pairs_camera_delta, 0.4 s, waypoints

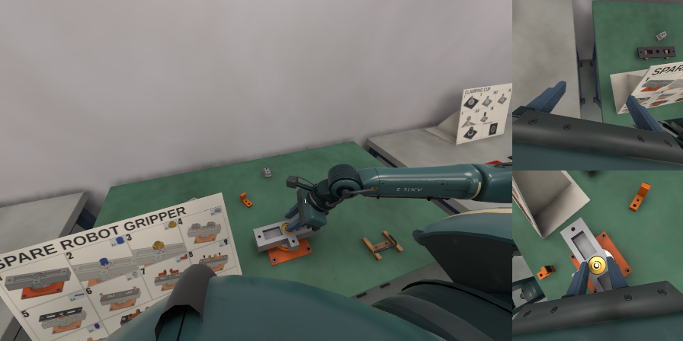R 100 154 512, -45 62 64, 9 -68 73, 33. L -557 205 238, 0 30 95, 100 0 0, 110. Base. Head -17 43. Camera 1424, 0 -73 -68

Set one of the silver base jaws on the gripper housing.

R: position x=-8 y=-44 z=+31 rotation rx=+0.0 ry=+7.4 rz=+8.5 grip=+4 | L: position x=+0 y=+0 z=+0 | base forward=+0 left=+0 turn_left=+0.0
